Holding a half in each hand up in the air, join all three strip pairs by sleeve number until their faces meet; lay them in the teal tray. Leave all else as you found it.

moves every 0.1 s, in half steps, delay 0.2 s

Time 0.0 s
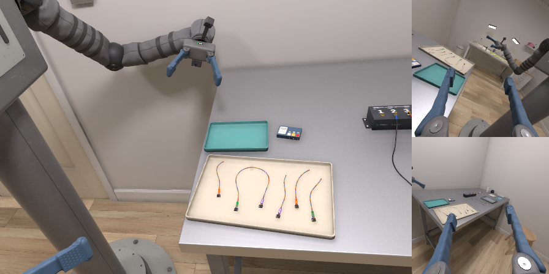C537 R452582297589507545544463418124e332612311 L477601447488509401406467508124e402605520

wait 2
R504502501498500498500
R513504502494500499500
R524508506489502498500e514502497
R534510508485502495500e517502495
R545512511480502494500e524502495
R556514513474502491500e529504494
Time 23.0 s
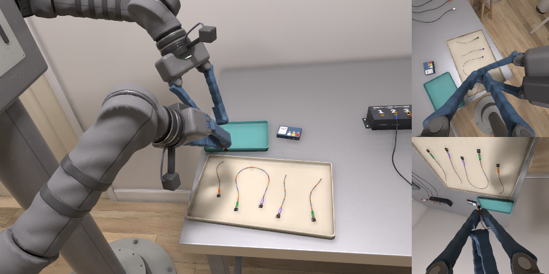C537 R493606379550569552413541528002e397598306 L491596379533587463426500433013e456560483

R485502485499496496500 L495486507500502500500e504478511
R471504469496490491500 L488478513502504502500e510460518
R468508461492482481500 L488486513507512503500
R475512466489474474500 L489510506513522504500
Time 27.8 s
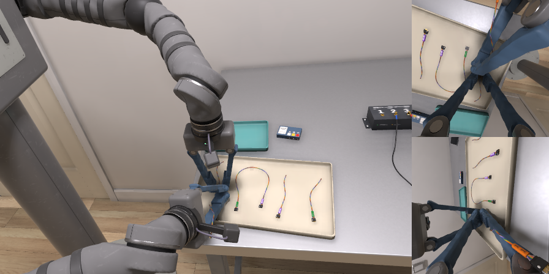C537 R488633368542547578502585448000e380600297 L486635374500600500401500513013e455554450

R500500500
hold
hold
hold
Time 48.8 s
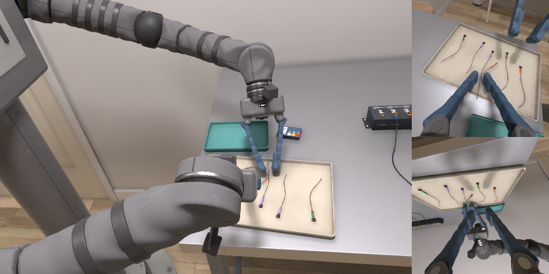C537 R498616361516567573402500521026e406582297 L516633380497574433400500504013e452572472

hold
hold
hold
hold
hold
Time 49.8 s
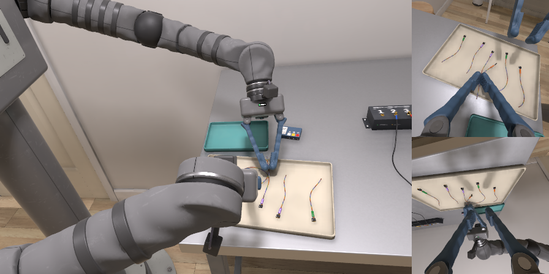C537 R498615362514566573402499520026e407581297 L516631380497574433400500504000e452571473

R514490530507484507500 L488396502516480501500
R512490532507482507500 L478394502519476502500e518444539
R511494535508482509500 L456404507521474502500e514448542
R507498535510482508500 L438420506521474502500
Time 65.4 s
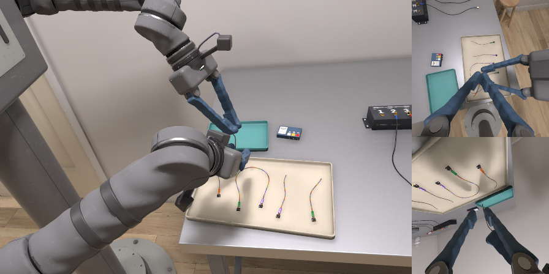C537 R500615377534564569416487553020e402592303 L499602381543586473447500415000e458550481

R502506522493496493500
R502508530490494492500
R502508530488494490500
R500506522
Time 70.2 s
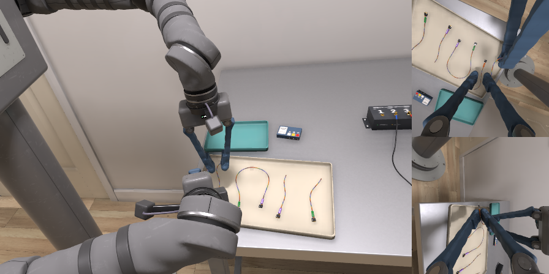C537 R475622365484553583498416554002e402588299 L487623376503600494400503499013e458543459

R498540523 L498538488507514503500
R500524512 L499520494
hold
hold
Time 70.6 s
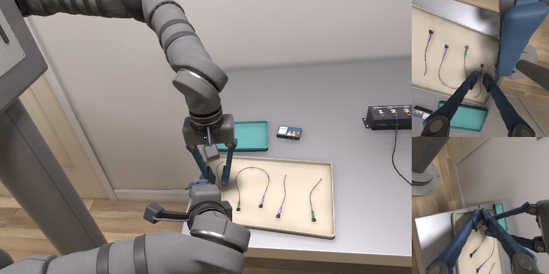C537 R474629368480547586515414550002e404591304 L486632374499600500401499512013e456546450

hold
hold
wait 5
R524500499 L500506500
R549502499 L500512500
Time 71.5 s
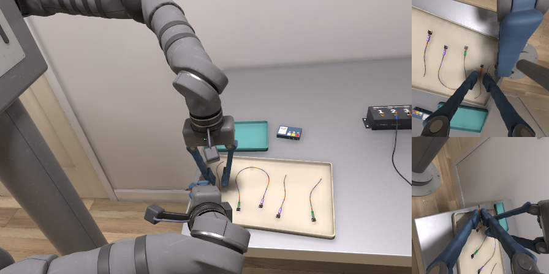C537 R474629368481547586515415550002e404592304 L486632374500600500401500512013e456547449

R556510503 L500516502
R546518505 L500516502
R525520505 L500512502
R513514504
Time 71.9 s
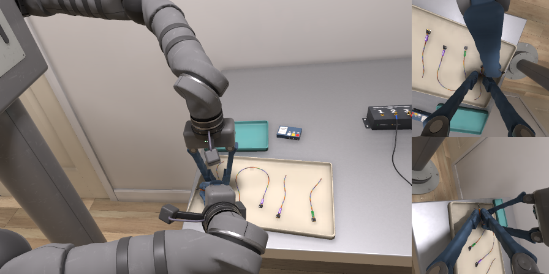C537 R481630369480547586515414550002e410589308 L487634374500600500401500512013e456548449

R504510501 L500504500
R500506500
R500506500
L500500498
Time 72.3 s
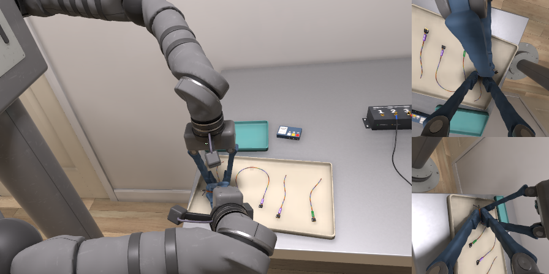C537 R483632369481547586515415550002e413587311 L487635375500600500401500512013e455548449

hold
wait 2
R500504498 L500502498
hold
R499504496 L499504496
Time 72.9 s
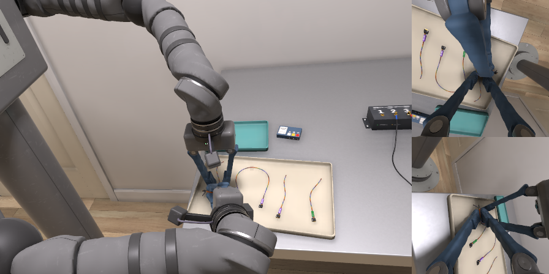C537 R483633369481547586514415550001e414587311 L486635374500600500401500512013e455549449

R499504496 L500504498
R499504496
hold
L502502500
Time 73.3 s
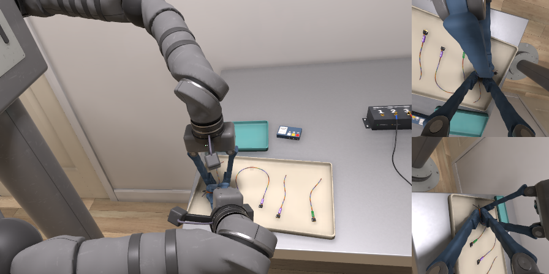C537 R483633369481547586514414550001e414587311 L486636374500600500401500512013e455549448

hold
hold
hold
hold
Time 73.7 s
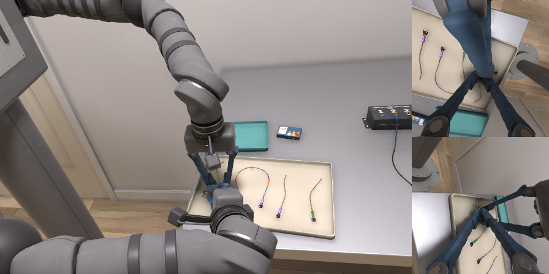C537 R483633368481547586514415550002e414587311 L486636374500600500401500512013e455549448

R498504498
hold
R500504498500500502500
hold
hold
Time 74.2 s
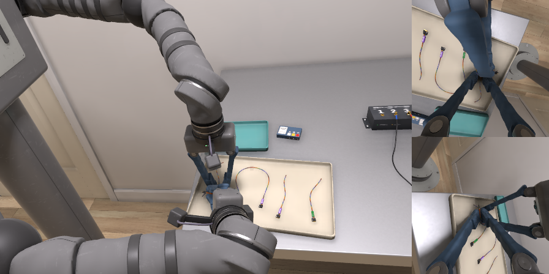C537 R483633368481547586514414550001e413587311 L486636374500600500401500512013e455549448

hold
L500502500
L500502500500500500487
hold
hold
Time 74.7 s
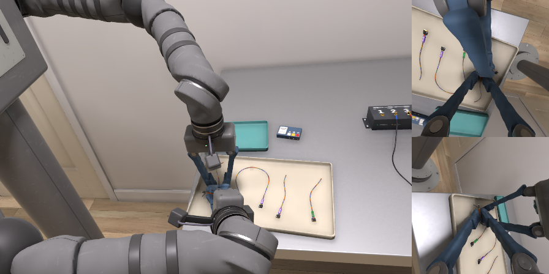C537 R483633368480546586515414549002e414587311 L486636374500600500401500512013e455549448

hold
L500502500
hold
R500502498
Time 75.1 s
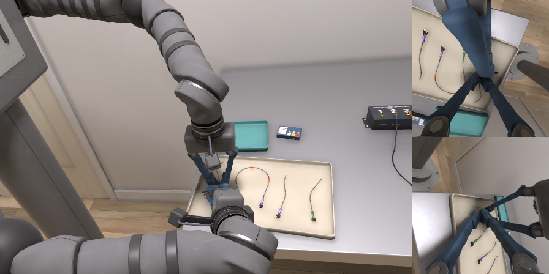C537 R483633368480546586515414549001e414587311 L486636374500600500401500512003e455549448

R499496494
R498490490
R498488492
hold
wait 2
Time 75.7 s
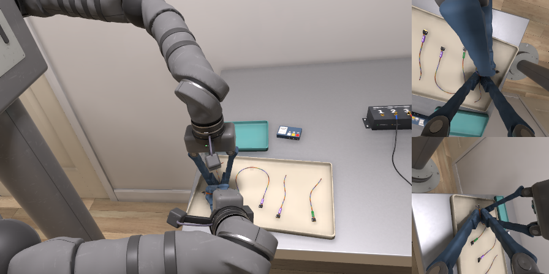C537 R483632367480547586515415550002e413587310 L486636374500600500401500512003e455549448

hold
R499482486497500495500 L500496502
R501466473496500489500 L500490502
R504458471491500475500 L501482504
R508462478487500466500 L501478504
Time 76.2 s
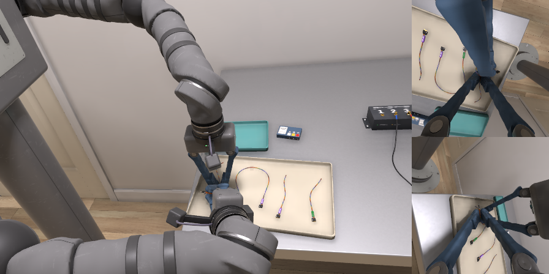C537 R483631367480547586515415550002e413586309 L486636374500600500401500512003e455549448

R511468486486500458500 L503472505
R514470487485502456500 L503466505
R516472487485502454500 L505460507
R516470487483500454500e458514476 L507460507
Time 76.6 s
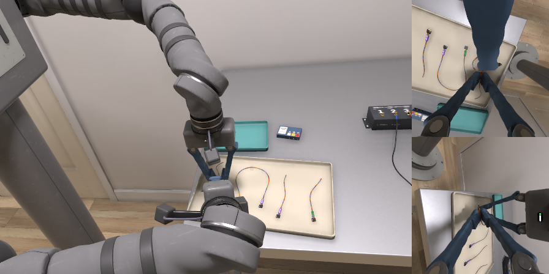C537 R484624363489555583500417556002e408586302 L487633375500600500401500512003e456547449

R516470487483500454500 L510462508
R516470487483500454500 L507464507
R514472487485502456500 L505470505
R512476489485496456500 L505478503
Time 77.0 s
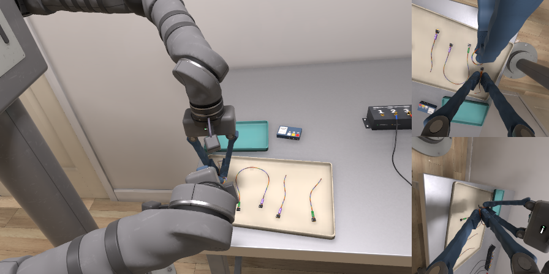C537 R487619360508565576477427564002e399588297 L488625376500600500401500512003e457542452

R509484492483472444500 L504486501
R505492497480446429500 L502494502
R502498500475426417500
R500500500472418412500
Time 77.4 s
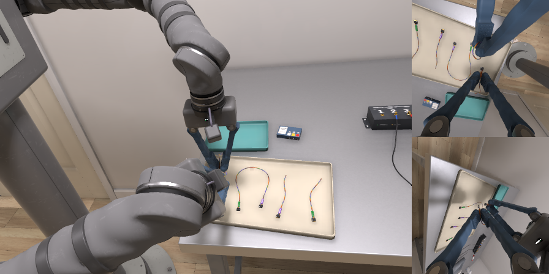C537 R489615358521567571458440568002e395589294 L489622376500600500401500512003e457540452

R500498500472414410500
R500500500470414408500
R500500500472414408500
R500500500472414408500
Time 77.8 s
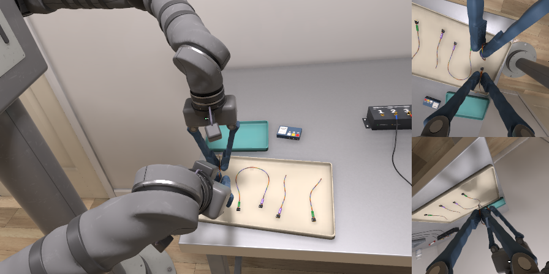C537 R489615359522567571412482544002e395586291 L489622377500600500401500512003e457540452

R500500500470414408500
R500500498470414408500
R498500500470414410500
R500500500472414410500
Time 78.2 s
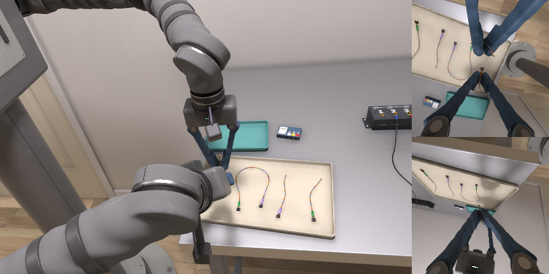C537 R489615358522567571407536495002e395583289 L489622377500600500401500512003e457540452

R500500500472414410500e501492494
R500500500472414408500e501494496
R500500500472414408500
R500500500472414408500
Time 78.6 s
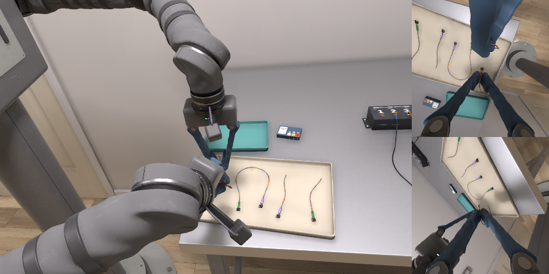C537 R489615359522567571451570448002e395580287 L489622377500600500401500512003e457540452

R500500500470414408500
R500500500470414408500
R500500498470412408500
R500500498472412410500
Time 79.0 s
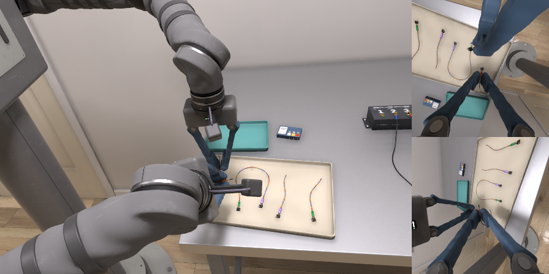C537 R489615359522567571522567430002e395579286 L489622377500600500401500512003e457540452

R502500500472412410500
R500500500473418414500
R500500500480442439500
R500500500489468465500
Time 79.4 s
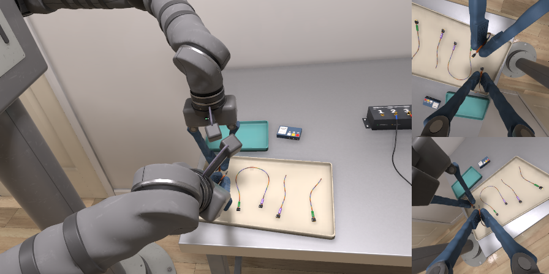C537 R489615358522567571581528448002e396576285 L489622377500600500401500512003e457540452

R500500500
hold
hold
hold
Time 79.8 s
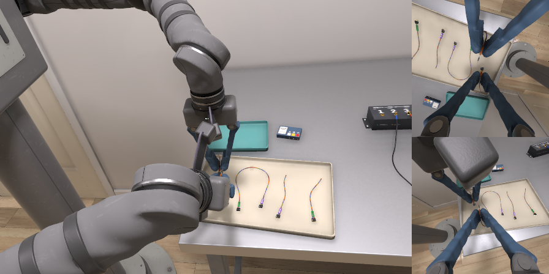C537 R489615358522567571595500470002e396575284 L489622377500600500401500512003e457540452

hold
R496498503504504511500 L502498502496506499500
R491496506507510523500 L505498503490512500500
R488496511509514533500 L509496504484516501500
R484496513510516539500 L509496506480520502500
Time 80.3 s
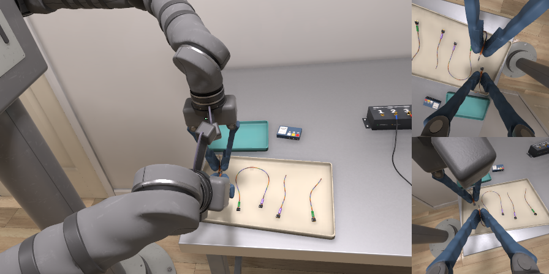C537 R489615358521567571595503469002e396575284 L489622377500600499401500514003e457540452

R482494514512516540500 L509494504476520503500
R482494514512516542500 L509494506476522503500
R482494514512516542500 L511494506476522503500
R484494513512518542500 L511494506476522501500
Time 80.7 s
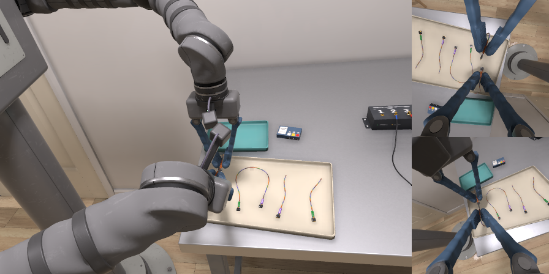C537 R486614361512566574588528461002e399575286 L491621378498599486403502526003e459542462

R484494513512518542500 L511494506476522501500
R484494513512518542500 L509494506476522501500
R484494513512516542500e509510513 L509494506478522502500
R484492513512516542500 L509494506478522502500
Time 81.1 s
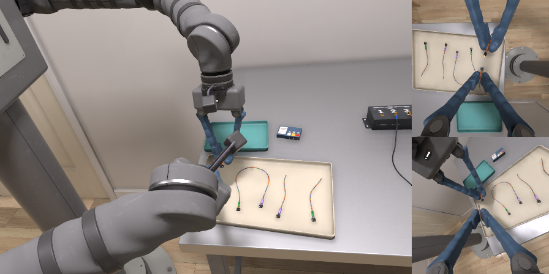C537 R483613363505563577575549456002e400575287 L492620378495597475407505537003e459545468

R484492513512516542500 L509494506476522503500
R484492513512518542500 L509496504476522501500
R485494515512518542500 L507494503476522501500
R486494513512518542500 L502494502476522501500
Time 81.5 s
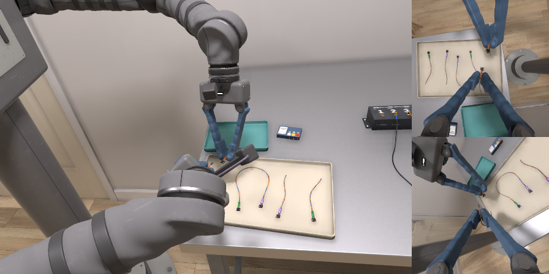C537 R480611365497557582554570453002e402576289 L494619380489592462413510549003e459549476

R489494514512516542500 L500494498476522503500
R494496513512516542500 L497494495476522503500
R501498514512516542500 L492494491478522502500
R505502513512518542500 L490494490478522500500
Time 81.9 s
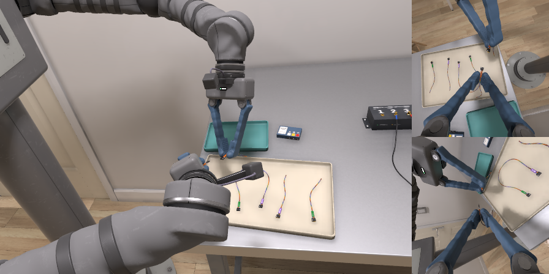C537 R478611367493551586533583454002e402578290 L494618379484586452419516557003e458552479

R509502515512518540500 L488494490478522500500
R511502512511516537500 L490494492480520502500
R508502509509512527500 L493496493486514501500
hold
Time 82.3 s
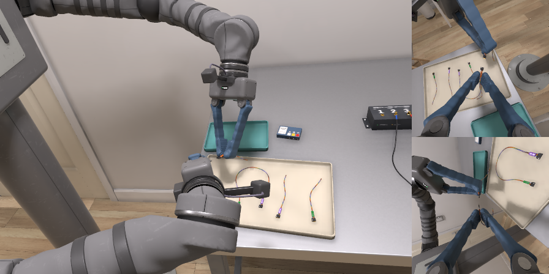C537 R479611369490542590507591458002e404580293 L492617378477580444427524564003e457556480

hold
hold
hold
hold
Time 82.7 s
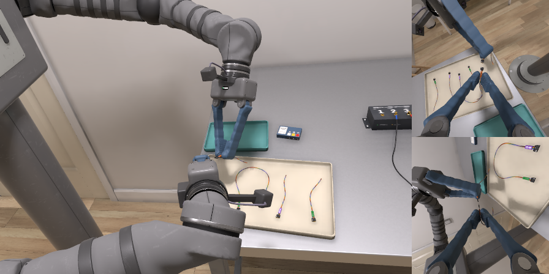C537 R480611370490539592497592461002e404581295 L492617377474577442430526566003e456558480

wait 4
R500500502 L500500498500500502500
R501500504498500498500
R503500504 L497500496500498502500
R503500504
L498500498
hold
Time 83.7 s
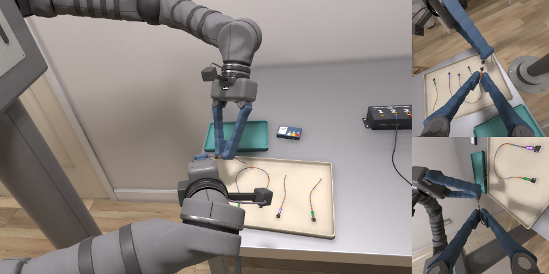C537 R480611371491539591498592460002e404581295 L491616377474577442429526566003e456558479

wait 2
R502502502500502500500 L498498498
hold
R503502504
L500498498
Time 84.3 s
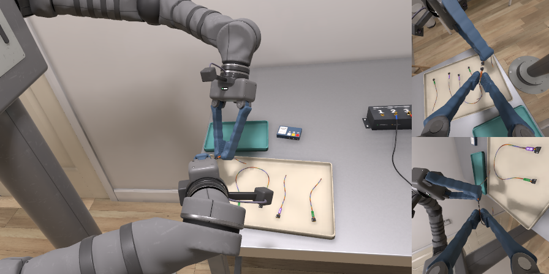C537 R480611371491540591497592460002e404581295 L491616377474577442429526566003e456558480

hold
L498500498
L495500497
L497500496
R502502502 L497498496
hold
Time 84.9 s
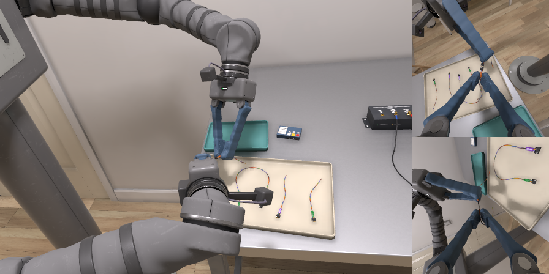C537 R481611371491540591497592460002e404581295 L491616377474577442429526565003e456558480

R503502504
L495498497
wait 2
R502500502502500500500 L498500498
R502500500
hold
R500500502
L500500498
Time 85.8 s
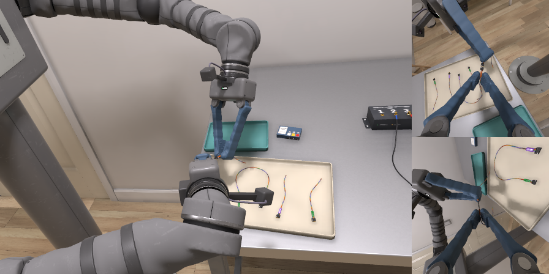C537 R481611371491539592498592461002e405581295 L491616377474577442429526565003e456558480

hold
R500502502
L500500500
R500502500
hold
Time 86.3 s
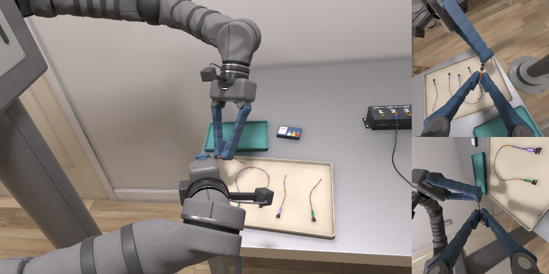C537 R481611371492539592498592461002e405582295 L491616376474577442429525566003e456558479

L498498500
R502500500 L498500500
hold
hold
R500500502 L500500498
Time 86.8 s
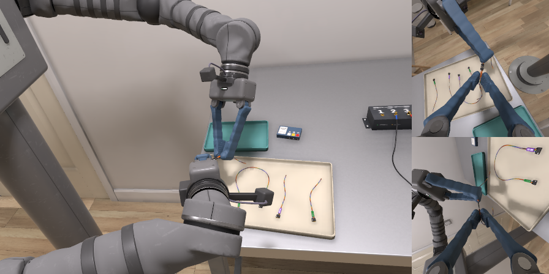C537 R481611371491539592498592461002e405582295 L491616376474577442429526565003e456558480

hold
hold
L500498498
R500502500
L498498500
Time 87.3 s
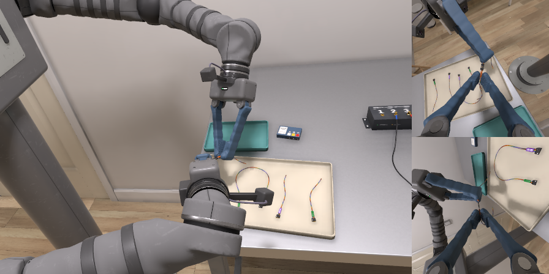C537 R481611372492539592498592461002e405582295 L491616376474577442429525566003e456558480

R502502502
L498500498
hold
hold
hold
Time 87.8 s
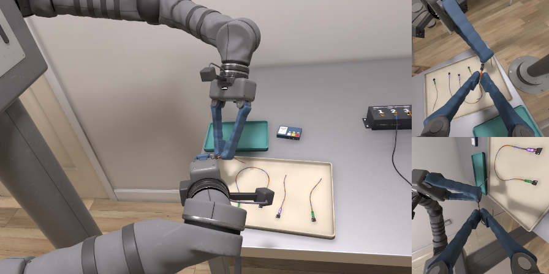C537 R481612372491539592498592461002e405582295 L491616377474577442429526565003e456558480

R503502504500502500500 L495498497
R505502505 L495498495500500502500
R507504507500502498500 L493496493
R507504507 L490496492
R508504509
L488496490
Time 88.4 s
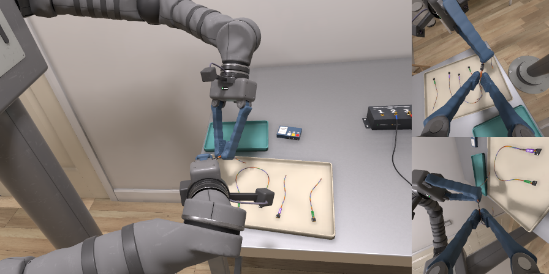C537 R481612372492539592497592461002e405582295 L492616377474577442428525565003e457558480

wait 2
R503504505 L490496490
R503502504 L490498492
L491498494
hold
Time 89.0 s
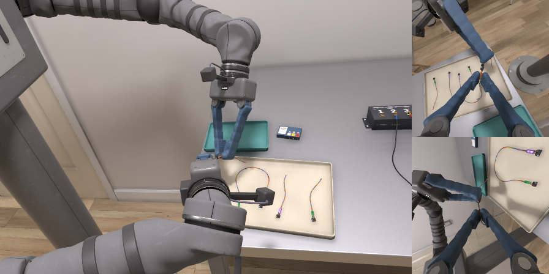C537 R481612372492539592498592461002e405582296 L491616377475578442428525565003e457558480

hold
R502502502502502500500 L495498497498500502500
R502502502502504498500 L498500498
R500502500 L500500498
L500500500
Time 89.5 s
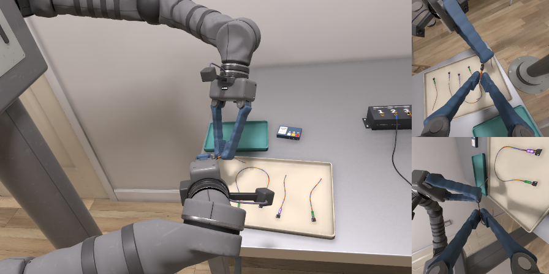C537 R481612372493538592498592461002e405582295 L491616377474577442428525565003e457558480

R500500498
L500500502500498500500
hold
R500500500500500500500
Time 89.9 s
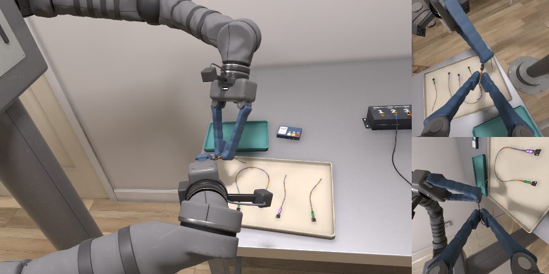C537 R481612372494538592498592462002e403583295 L491616377474577442428525565003e456558479

hold
hold
hold
L502500500500500500510
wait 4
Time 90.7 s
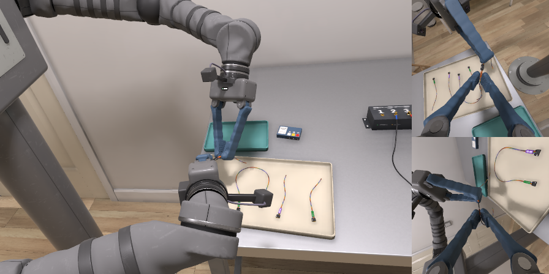C537 R481612372494538592498592462002e404582295 L491617377474577442428525565003e456558480

hold
hold
L498500500
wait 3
L507482513
R500498502 L516462527500500500510
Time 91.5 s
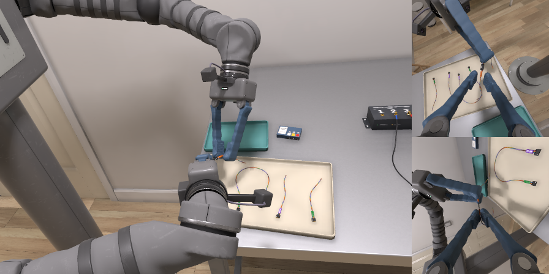C537 R481612372494538592498592462002e403583295 L491616377474577442428525565016e456558480

R500490510491502496500 L535446542498494502500
R500480522482502493500 L552446547497486505500
R500472533471504489500 L573460541493474507500
R500468543463504487500 L587474530492466510500
